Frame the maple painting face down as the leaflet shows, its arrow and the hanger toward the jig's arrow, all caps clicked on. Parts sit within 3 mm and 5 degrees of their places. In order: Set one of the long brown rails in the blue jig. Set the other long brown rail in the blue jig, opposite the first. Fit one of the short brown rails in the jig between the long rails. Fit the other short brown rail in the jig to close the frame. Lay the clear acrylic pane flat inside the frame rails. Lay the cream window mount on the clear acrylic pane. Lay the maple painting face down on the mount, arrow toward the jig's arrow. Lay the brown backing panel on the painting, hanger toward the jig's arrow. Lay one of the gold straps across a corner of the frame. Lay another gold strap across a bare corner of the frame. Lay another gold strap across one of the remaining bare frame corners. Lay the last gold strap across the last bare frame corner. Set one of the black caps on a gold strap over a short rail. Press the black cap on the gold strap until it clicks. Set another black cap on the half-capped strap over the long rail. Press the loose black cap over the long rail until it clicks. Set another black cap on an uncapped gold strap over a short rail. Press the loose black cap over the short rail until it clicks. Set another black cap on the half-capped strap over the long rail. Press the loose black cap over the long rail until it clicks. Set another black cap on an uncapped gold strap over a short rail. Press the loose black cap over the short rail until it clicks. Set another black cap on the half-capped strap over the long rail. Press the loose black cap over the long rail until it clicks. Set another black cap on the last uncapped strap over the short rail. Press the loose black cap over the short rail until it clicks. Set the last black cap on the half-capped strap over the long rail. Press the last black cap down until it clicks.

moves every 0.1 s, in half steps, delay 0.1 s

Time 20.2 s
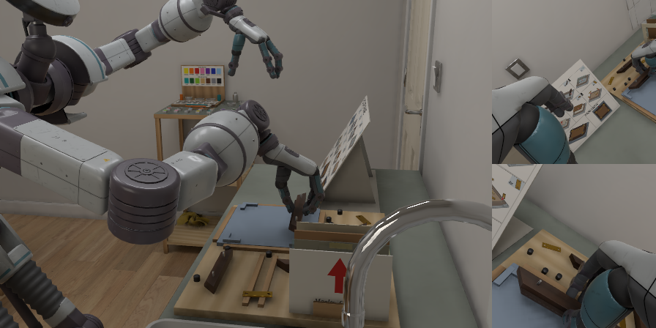C517 R532623565505600502598495481017t521537653i530574654m505575654e454579462 L506551663500600500410500544119t521514652i530370654m506370654e399538740

R506510507502500500500e501508506
Re498502498
hold
hold
R496510503500502498500
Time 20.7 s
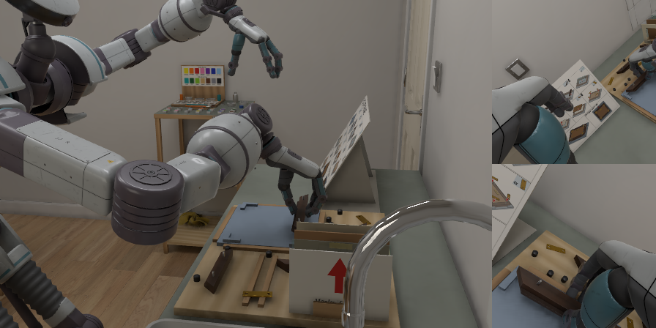C517 R533625567505600503598495482017t521537653i530574654m505575654e456581465 L506551663500600500410500544119t521514652i530370654m506370654e399538740

R495520503499504496500
R494524499
R497518495
R499512494498500500500
R501508496496500501500
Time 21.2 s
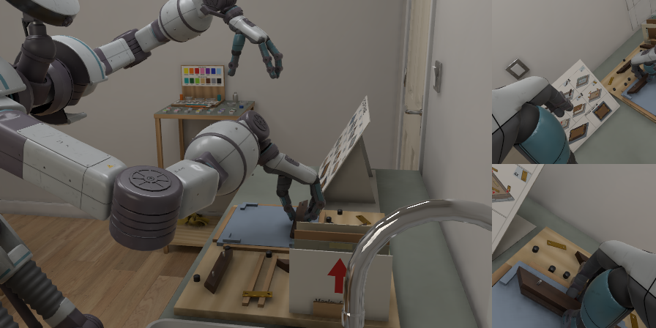C517 R533629567507600502598493480017t521537653i530574654m505575654e455583465 L506551663500600500410500544119t521514652i530370654m506370654e399538740

R504506499494500501500
R507506503
R509504502
R508502498
R506500499
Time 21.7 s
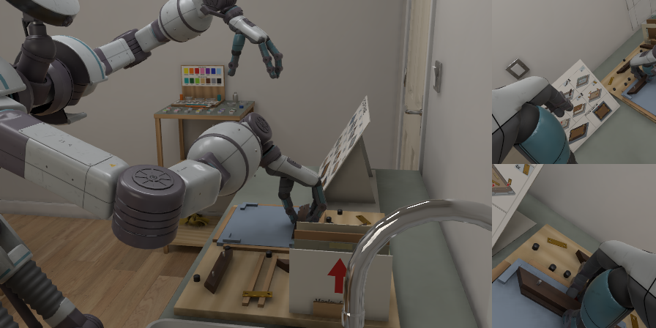C517 R534630567507600499598493480017t521537653i530574654m505575654e456583467 L506551663500600500410500544119t521514652i530370654m506370654e399538740

hold
hold
hold
Rt502511498i500494498m501497499
Rt501504499i500498499m500499499
Rt500499500i500501500m500501500
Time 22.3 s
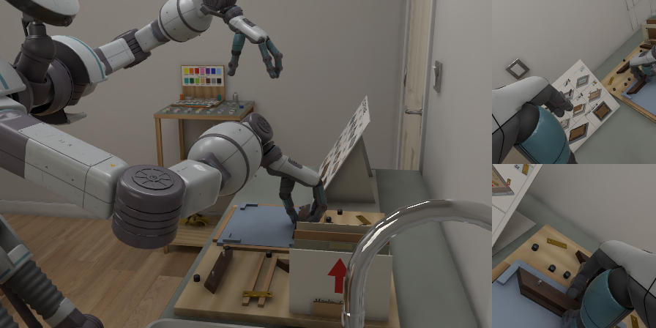C517 R534630567506600499598493480018t521536653i530574654m506575654e456583467 L506551663500600500410500544119t521514652i530370654m506370654e399538740

hold
Ri500501500m500501500
Rt500500499i500501500m500501500
Rt500498500i500503500m500503500
Rt500493500i500509500m500508500
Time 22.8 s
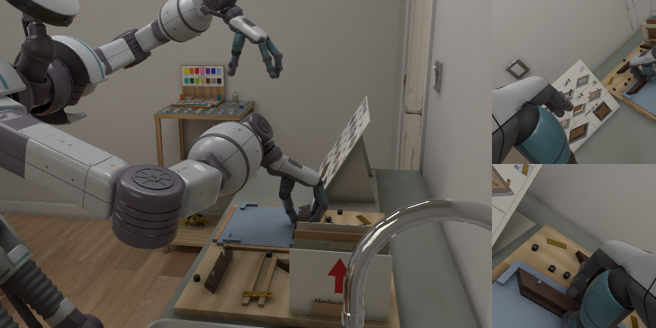C517 R534630567507600499598493480022t521534653i530576654m506576654e456583467 L506551663500600500410500544119t521514652i530370654m506370654e399538740

Rt500489500i500512500m500512500
Rt500491500i500511500m500511501
Rt500497500
hold
R500498500
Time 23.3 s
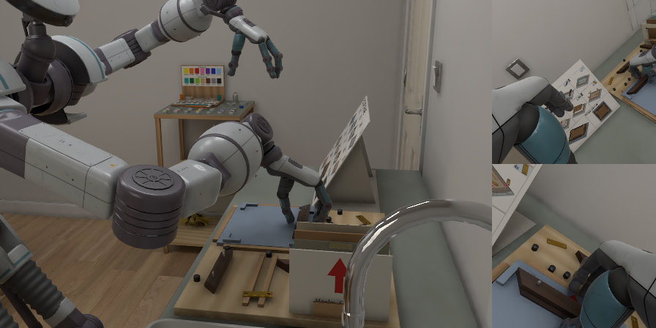C517 R534630567507600499598493480045t521524653i530590654m506590654e456583467 L506551663500600500410500544119t521514652i530370654m506370654e399538740

R500480498e506482499
R503462493
R515460466500496502500
R530474437501492504500
R540486410501490504500e471480441
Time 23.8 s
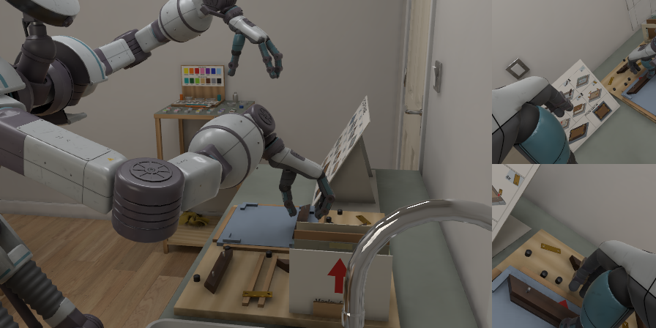C517 R536624563506600499598494482045t521525653i530590654m506590655e456580465 L506551664500600500410500544119t521514652i530370654m506370654e399539740

R547496400500490502500e466480438
R548498396500490502500e465482440
R548498398500488502500e466486446
R548496398502488502500e467488450
R548496398502488502500e468488456
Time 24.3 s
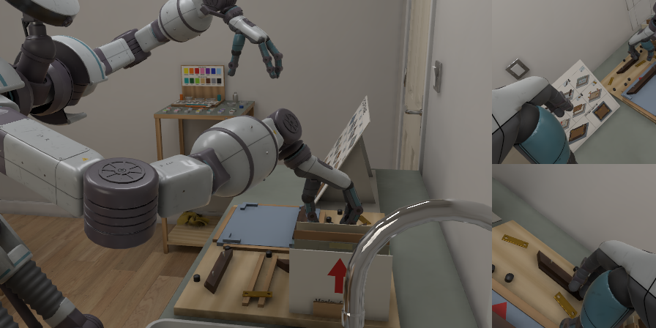C517 R548623538503600499600497491045t521525653i530590654m506590655e448575450 L506551663500600500410500544119t521514652i530370654m506370654e399538740

R548496396500490502500e471488461
R546498398500490502500e477488468
R543500405500490502500e480490474
R540498418502490502500
R528506439
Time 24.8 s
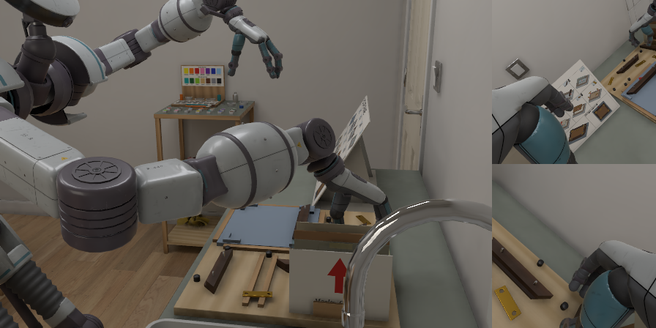C517 R559623512500600500600500501045t521525653i530590654m506590655e442572441 L506551663501600500410500544119t521514652i530370654m506370654e399539740

R517516464500496500500
R507516484
hold
hold
hold
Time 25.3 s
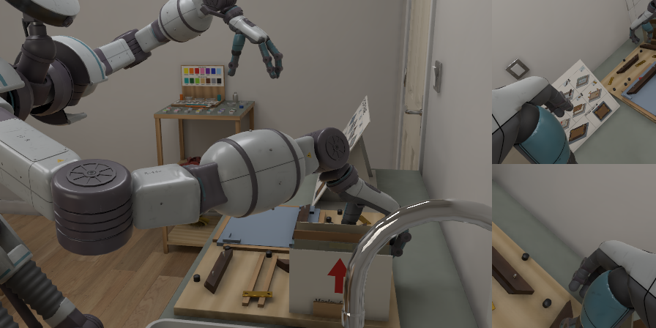C517 R563625505500600500600500504045t521525653i530590654m506590655e440573440 L506551663500600500410500544119t521514652i530370654m506370654e399539740

hold
R498512500
R498524500500500498500
R500528500
R502518500498500498500
R508508498
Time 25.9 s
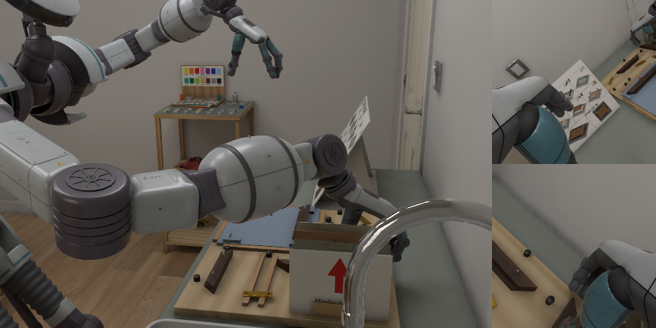C517 R562629506501600500600499504045t521525653i530590654m506590655e440575440 L506551663500600500410500544119t521514652i530370654m506370654e399539740

R512504498
R522500495
R529500494e515492515
R535498493
R537498490
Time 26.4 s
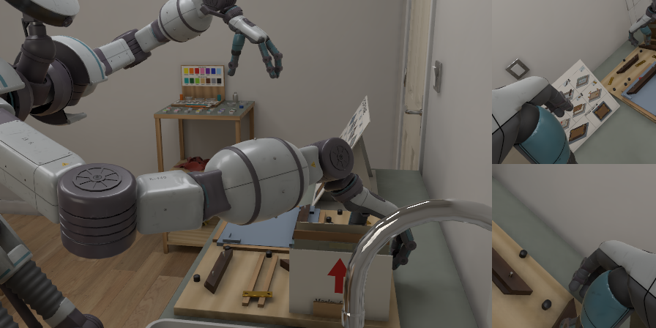C517 R566630505501600499600499504045t521525653i530590654m506590655e442575442 L505551663500600500410500544119t521514652i530370654m506370654e399539740

R535498493
R535500493
R535500493t501501500
R535500493500502498500
R535500491
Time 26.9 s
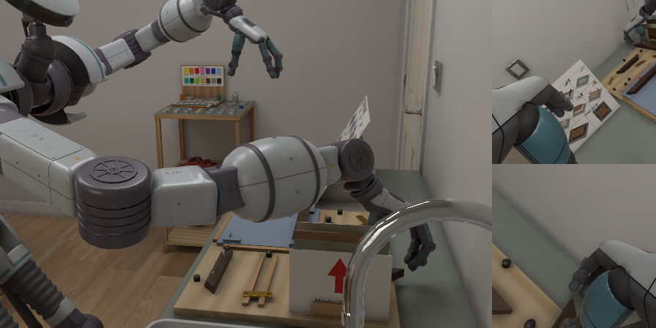C517 R575630503501600499600499504045t521525653i530590654m506590655e447574448 L506551663500600500410500544119t521514652i530370654m506370654e399539740

R535500491500500498500
R535500491t500501500e519492523
R531498493e519490523
R522494495
R510488498t499501500
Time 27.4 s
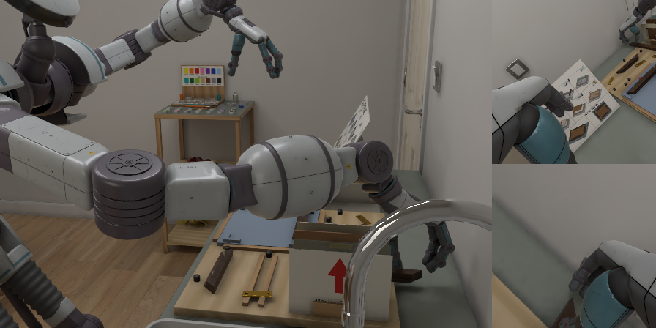C517 R584630501501600499600499503045t522525653i530590654m506590655e452573454 L506551663500600500410500544119t521514652i530370654m506370654e399539740

R502480500t499500500
R498474500
R498480500
hold
R500500500
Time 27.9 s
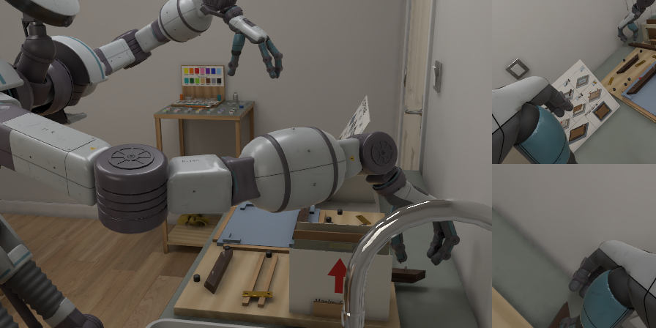C517 R585625500502600499600498503044t521526653i530590654m506590655e452571455 L505551663500600500410500544119t521514652i530370654m506370654e399539740

hold
hold
R498500500500508500500t500503500i500498500m500496500
R498500500500516500500t500505500i500496500m500495500
R496498501500526500500m500495500
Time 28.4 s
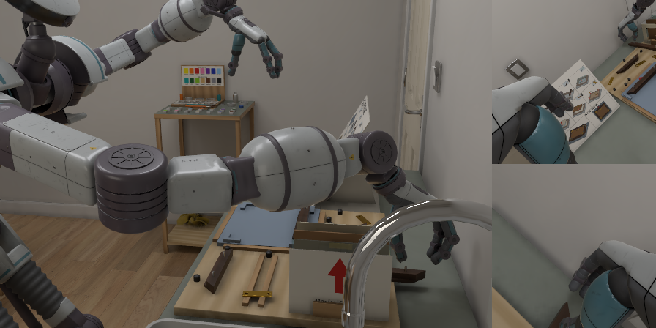C517 R585625500502600499600498501043t521526653i530590654m506589655e452571455 L506551663500600500410500544119t521514652i530370654m506370654e399539740

R494498501500534500500t500504500i500496500m500497500
R492498502500538500500t500499500i500501500m500499500
R492500502500540500500t500505499i500497499m500498499e508492511
R492500502498540500500t500501500i500498500m500499500
R494498501498540500500t500503500i500499500m500499500
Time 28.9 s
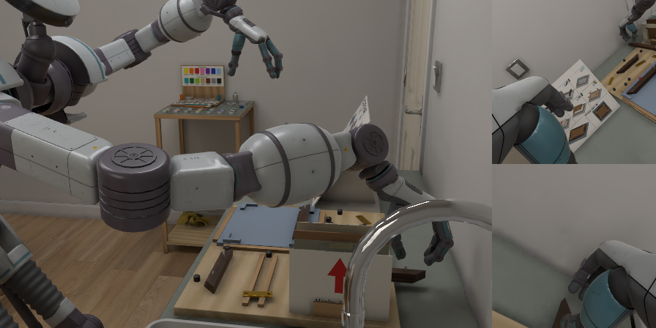C517 R583625500502600500596498473033t521531653i530586654m506584654e453570456 L506551663500600500410500544119t521514652i530370654m506370654e399539740

R494498499498540500500t501507499i500496500m500497500
R494498499498540498500t500499500i500500501m500501500
R492498502498540500500m500501500
R492498502498540500500
R494498501498540500500e520492535
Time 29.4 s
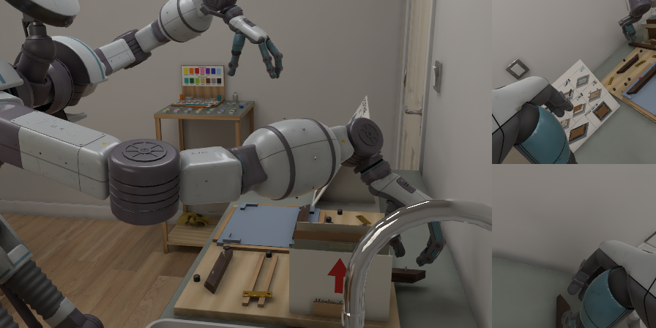C517 R582624500502600498581497441029t522534653i530584655m506583654e456570461 L506551663500600500410500544119t521514652i530370654m506370654e399539740

R492498502498542500500
R494496499498542500500
R492498502498540500500
R492500502498540500500
R492500502498540500500
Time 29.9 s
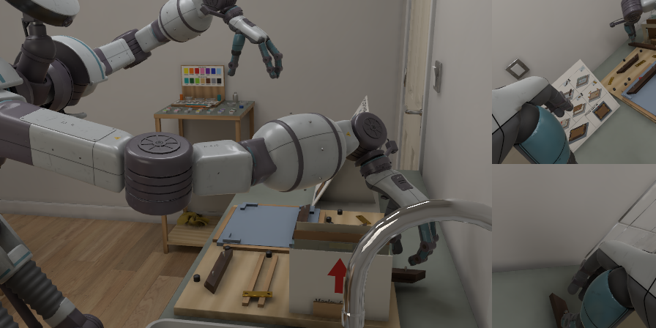C517 R580623500502600497554497416031t521532653i530584655m506584654e461569470 L506551663500600500410500544119t521514652i530370654m506370654e399539740

R495500503498540502500
R494498501498540502500e521490553
R495498503498540500500
R492498502498540500500
R492498502500540500500
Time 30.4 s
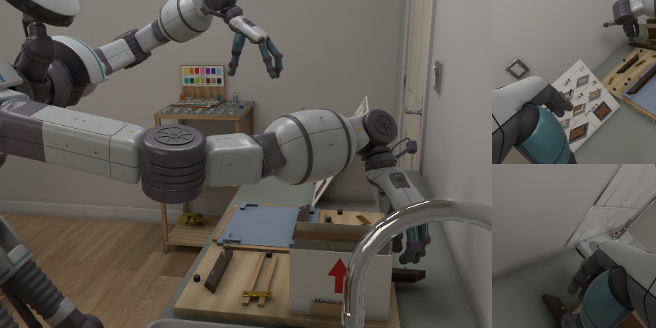C517 R578623500501600496522496402031t521532653i530584655m506584654e466568482 L506551663500600500410500544119t521514652i530370654m506370654e399539740

R494498499498540500500
R494498501498538500500
R495500503498534500500
R496508501498526500500
R496516501498516502500
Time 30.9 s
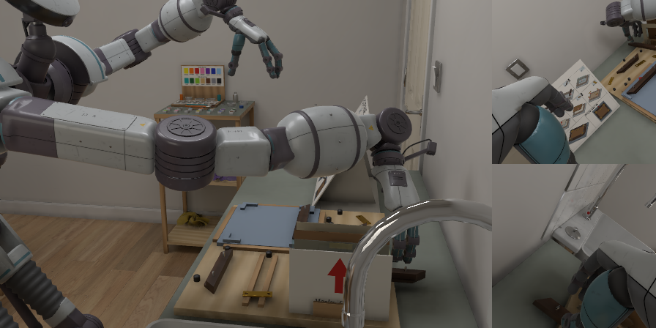C517 R576623501500600496488496401031t521532653i530584655m506584654e470567496 L506551663500600500410500544119t521514652i530370654m506370654e399539740

R498514500
R500506500500502500500
hold
hold
hold
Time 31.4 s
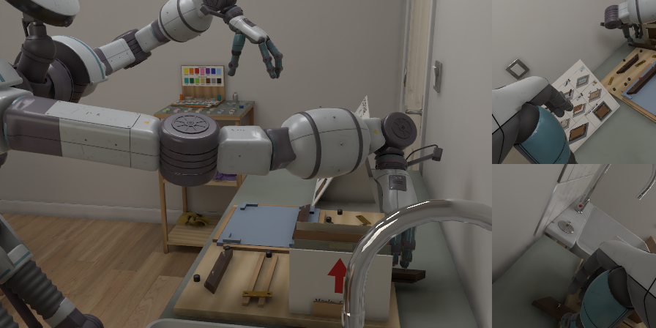C517 R576625501499600495480495402031t521532653i530584655m506584654e471567501 L506551663500600500410500544119t521514652i530370654m506370654e399538740

R502514502
R504526501
R504534501
R506532499
R505524505
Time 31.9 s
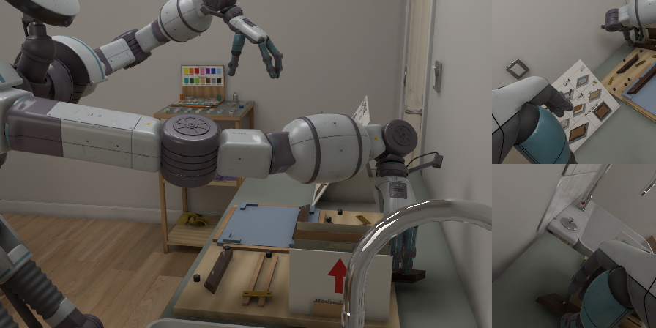C517 R577630501499600495480495402031t521532653i530584655m506584654e471569504 L506551663500600500410500544119t521514652i530370654m506370654e399538740

R504512509
R502506512
R502508510e503492514
Re504492507
hold
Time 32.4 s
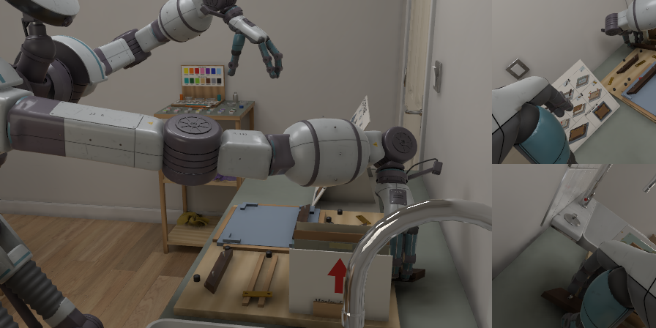C517 R577633503499600495481495402031t521532653i530584655m506584654e471570508 L506551663500600500410500544119t521514652i530370654m506370654e399538740

hold
hold
hold
Rt500502500i500495499m500497500
Rt500504500i500494499m500495500
Ri500494500
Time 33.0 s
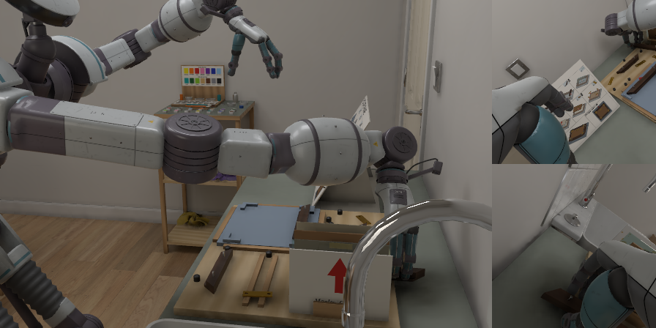C517 R577633503499600495481495402029t521533653i530581654m506582654e471569508 L506551663500600500410500544119t521514652i530370654m506370654e399539740

Rt500503500i500496500m500495500
Rt500503500i500496500m500495500
Ri500495500m500495500
Rt500498500m500501500
Rt500502499i500499499m500499499
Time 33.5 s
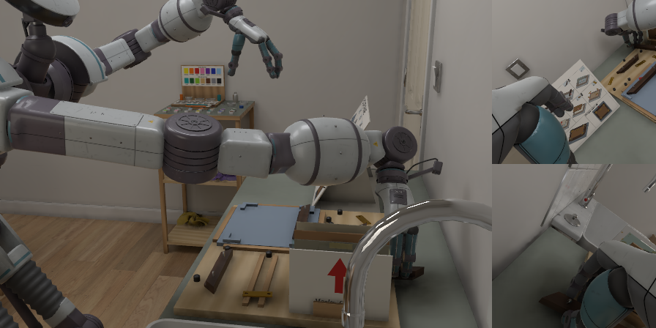C517 R577633503499600495481495402021t521535653i530574655m506577655e471569508 L506551663500600500410500544119t521514652i530370654m506370654e399539740

Rt501509498i500496498m500497498
Rt501516496i499493497m500494498
R500488500t501516496i499492497
R500466500i500491497
R500436500
R500412500
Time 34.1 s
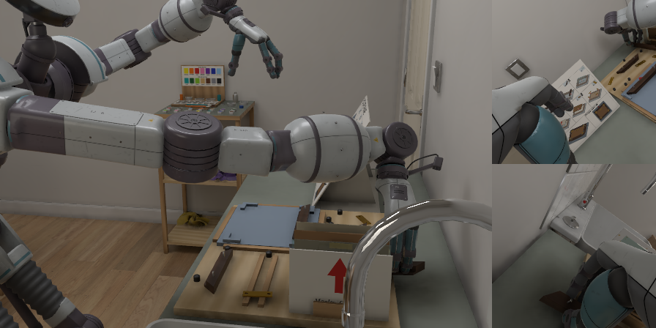C517 R578629503499600495481495402017t521538653i530574654m505576654e471568507 L506551663500600500410500544119t521514652i530370654m506370654e399539740

R498394500m501494498
R498386500
R488406513500494502500e500454469
R472444530498482502500e491472437
R455482546498474502500e482484414
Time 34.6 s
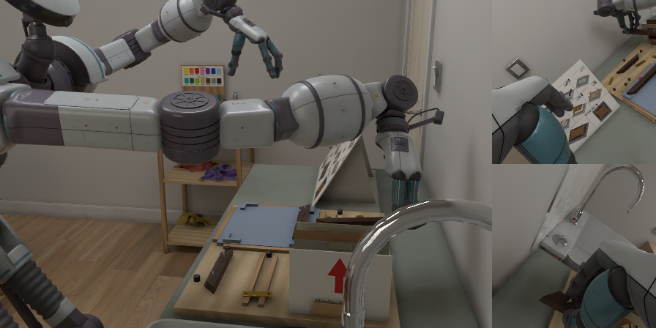C517 R576605505499600495483495402017t522538653i530574654m506576655e472557502 L506551663500600500410500544119t521514652i530370654m506370654e399539740

R443502559500468502500e480488414
R432514567502464502500e479478419
R428520576503460504500e479462431
R428520576501458504500e483442448
R429522578501460504500e484428464
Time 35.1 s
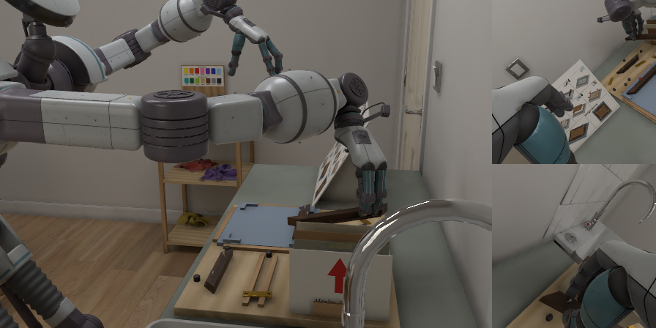C517 R561606521501600494514494401017t522538653i530574654m506576655e467551481 L506551663500600500410500544119t521514652i530370654m506370654e399538740

R428522576503460504500e486426474
R428522574503460504500e490446484
R428522574501460504500e490476482
R428522574501460504500e493492485
R428524576501460504500e496498491
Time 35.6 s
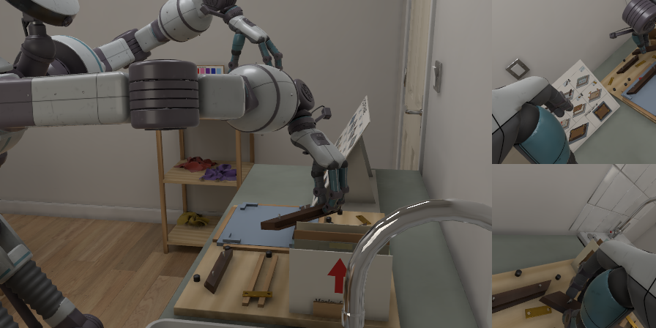C517 R543611540502600494548493412017t522538653i530574654m506576655e464537475 L506551663500600500410500544119t521514652i530370654m506370654e399538740

R430520576500460502500e496496493
R430520576500458502500
R430520576500460502500
R430520576500460502500e504500509
R430520574500460502500e504498511
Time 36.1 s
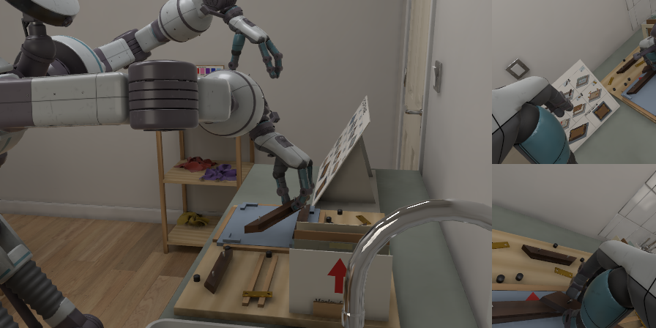C517 R525616559503600494575494434017t522538653i530574654m506576655e464537474 L506551663500600500410500544119t521514652i530370654m506370654e399538740

R430518574500460502500e505496513
R430522574500460502500e508508517
R432520574500460502500e509528514
R435522571500462502500e510528516 Le502502500
R442516563500466502500e508514519
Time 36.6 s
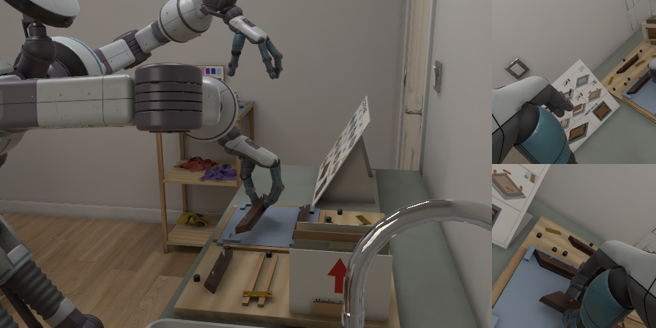C517 R507621578504600495593494465017t522538653i530574654m506576655e466539478 L505551663500600500410500544119t521514652i530370654m506370654e399539740

R455516548500474502500e506506521
R466522534500482502500e505512515
R485514517
hold
R500500500
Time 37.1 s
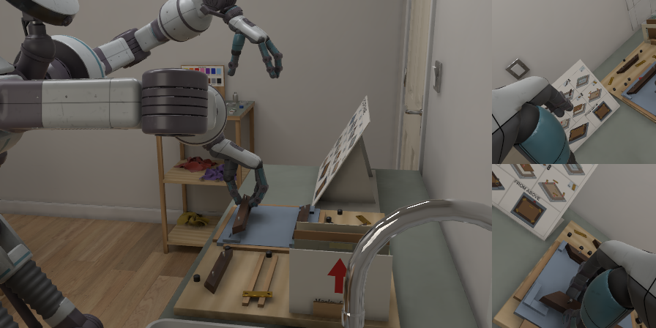C517 R498625587505600496598495481017t522538653i530574654m506576655e468542483 L506551663500600500410500544119t521514652i530370654m506370654e399538740

hold
R500498500500498500500
hold
hold
R504504499496506503500
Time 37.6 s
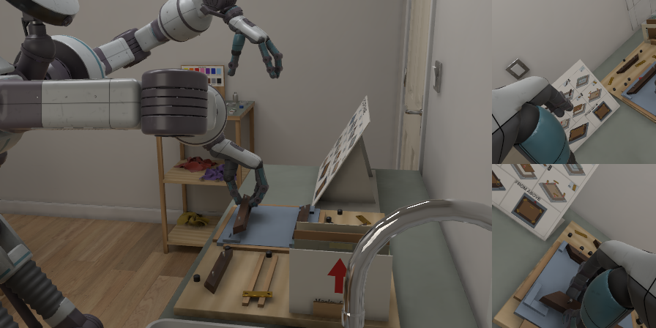C517 R498625587505600496598495482017t522538653i530574654m506576655e467542482 L506551663500600500410500544119t521514652i530370654m506370654e399538740

R510508500493510504500
R513512503493510504500
R511514502493508504500
R505516503t502514497i499492498m500493497
R503514504498502500500
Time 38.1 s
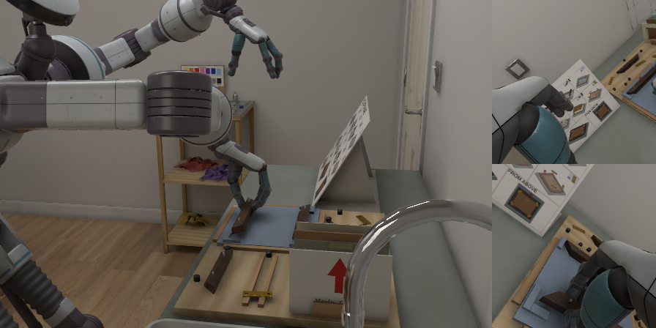C517 R500628587501600491597497476017t522538653i530574654m506576655e469543487 L506551663500600500410500544119t521514652i530370654m506370654e399538740

R501510504502502500500
R501506504504502499500
R498504500504500499500
R494504499504500497500
R490504500
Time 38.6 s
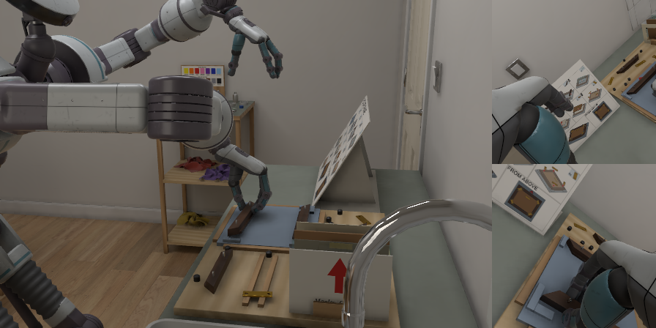C517 R500630588501600493597497475017t523538653i530575655m506576654e469546487 L506551663500600500410500544119t521514652i530370654m506370654e399538740

R490506500e500500502
Re500496502
R496504501
hold
hold
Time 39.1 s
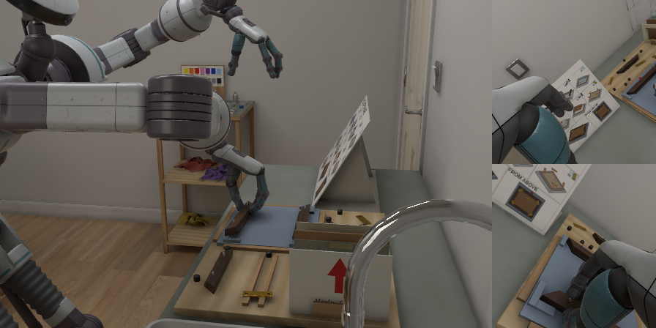C517 R499630588503600494597496475017t523538653i530575655m506576654e469545487 L506551663500600500410500544119t521514652i530370654m506370654e398538740

Rt500514496i500491497
R500498498500498502500
R502484498
R505478495500494500500
R509484494502490500500
R507494494502490500500
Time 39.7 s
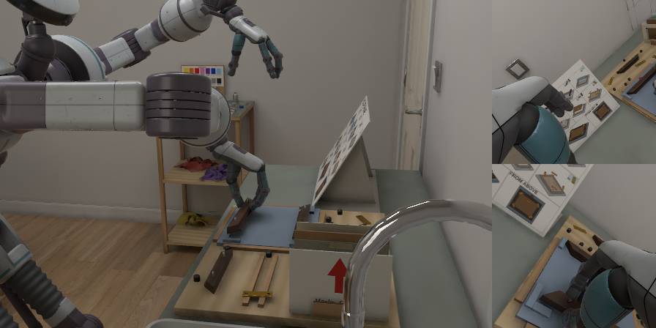C517 R499627588502600494597497478017t523538653i530575654m506575654e469544486 L506551663500600500410500544119t521514652i530370654m506370654e398538740

hold
hold
hold
R502504500498502502500
R502510502497504505500
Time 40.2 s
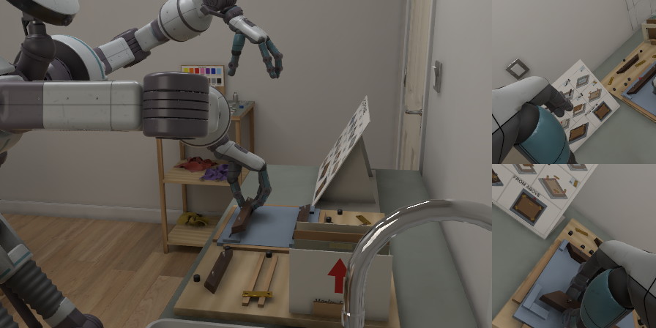C517 R500627587502600495598497480017t523538653i530575654m506575654e468544483 L506551663500600500410500544119t521514652i530370654m506370654e399538740

R503512504
R501512506t499514496
R501510504502500500500
R499508504504500499500e500502500
R496504501504500499500
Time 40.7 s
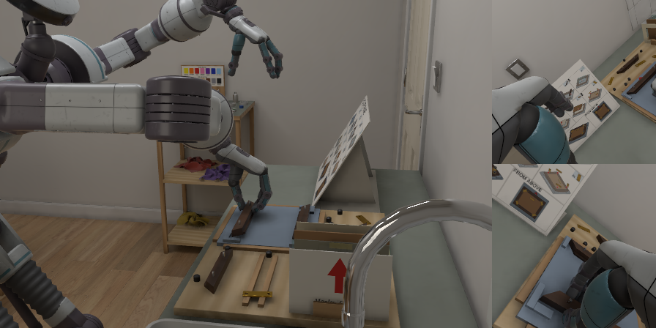C517 R501630588500600494598499479017t522538653i530575654m506576654e468545485 L506551663500600500410500544119t521514652i530370654m506370654e399538740

R494502499504500499500
R492502500
R492502500
R494502501
hold
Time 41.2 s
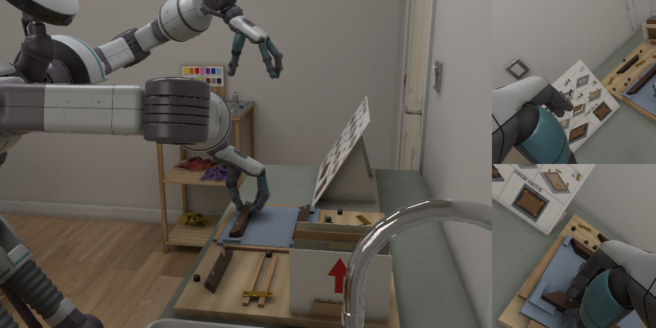C517 R499630588501600497598498479017t522538653i530575654m506576654e468546484 L506551663500600500410500544119t521514652i530370654m506370654e399538740

hold
Rt499511497i500494498m500496498
Rt500504499i500498499m500498499
Rt500499500i500501500m500501500
hold
Rt500499500
Rt500499500i500501500m500501500
Rt500497500i500503500m500503500
Rt500494500i500507500m500508500
Rt500496500
Rt500499500m500504500
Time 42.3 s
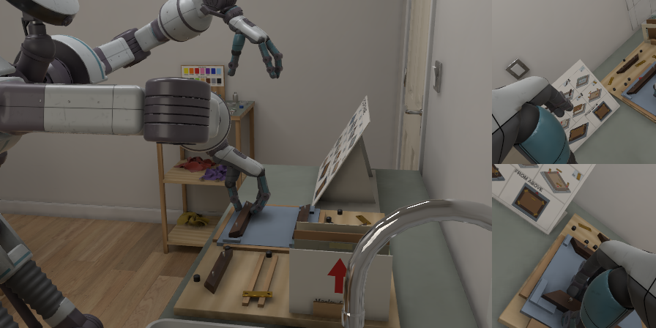C517 R499631588501600497598499479027t522533653i530580655m505581654e468546484 L506551663500600500410500544119t521514652i530370654m506370654e399538740

R500496498i500501500m501500500
R500478498m500499500
R505460497t499500500m500499500
R533462481e493472475
R561476461502500498500e486478462
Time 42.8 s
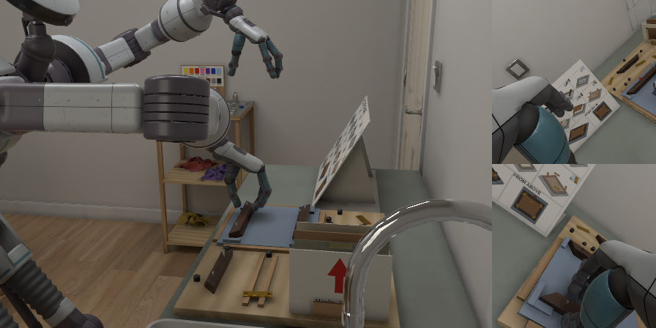C517 R499625588501600497598499479031t522532653i530584655m506584654e467543482 L506551663500600500410500544119t521514652i530370654m506370654e399538740

R584490444e482488453
R595494437e482494453
R595504437502500500500e482500455
R597500437502502498500e484502461
R598496439501502496500e485498466
